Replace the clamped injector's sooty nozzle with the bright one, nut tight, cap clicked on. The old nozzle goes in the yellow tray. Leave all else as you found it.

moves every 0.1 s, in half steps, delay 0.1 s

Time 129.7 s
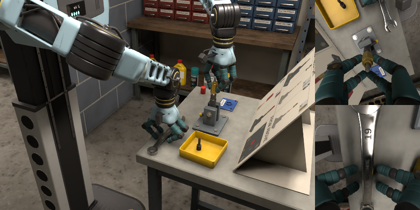C531 R508648441500600500591500458030t519477609i519523609m481523609r481477609e474553386 L551611464500600500440500580014t519515631i519485631m481492628r481506628e530542536

hold
L496498498t500496499i500506498m500501500r500499500
Lt500500499i500501500m500499500r500499500
Lt500502500i500498500m500498500r500502500
Lt500504500i500496500m500496500r500504500
Lt500507500i500493499m500492501r500510501
L496500500500494500500t500505500i500495500m500491502r500512502
L494500504500464500500t500502500i500497500m500492502r500510502
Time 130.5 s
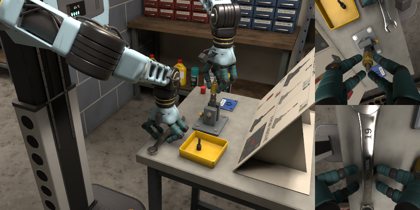C531 R508648441500600500591500458030t519477609i519523609m481523609r481477609e474553386 L551611464500600500440500580023t519520631i519481631m481488629r481510628e530542536

L488500508500428500500m500494502r500507502
L483498510500394500500m500496501
L479498509500376500500r500503501
L478498506500366500500
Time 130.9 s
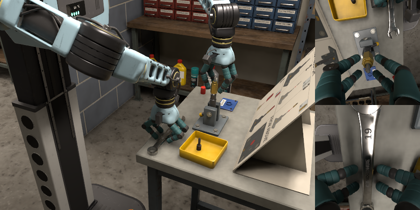C531 R508648441500600500591500458030t519477609i519523609m481523609r481477609e474553386 L550611465500600500417500556027t519522631i519478631m481480631r481520631e530542538

L478498502500364500500m500499500e498504504
L475498498500362500500e499502502
L474500494500362500500
L477500488500362500500
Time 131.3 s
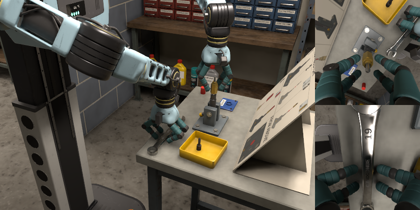C531 R508648441500600500591500458030t519477609i519523609m481523609r481477609e474553386 L547611466500600500402500480027t519522631i519478631m481479631r481521631e529543539

L480500485500364500500
L483498482500364500500
L489498480500364500500
L491498479500362500500
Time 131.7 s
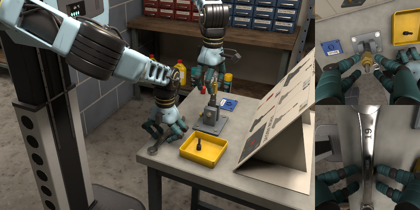C531 R508648441500600500591500458030t519477609i519523609m481523609r481477609e474553386 L543611464500600500446500416027t519522631i519478631m481479631r481521631e529545538

L496498477500362500500
L500498478500362500500
L505498478500362500500
L508500480500362500500e503506477
